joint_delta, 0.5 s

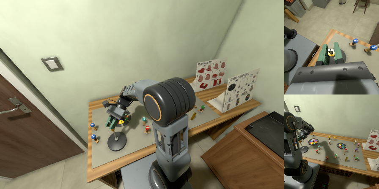R joints -9 11 119 48 86 42, 337 188 210, -50 67 -55, 80 60 0, 17. Torso joints 489. Base. Camera 18 136 674, 70 -27 -66, -37 -93 0

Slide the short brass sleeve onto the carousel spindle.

R518624519542479377496 B500500500
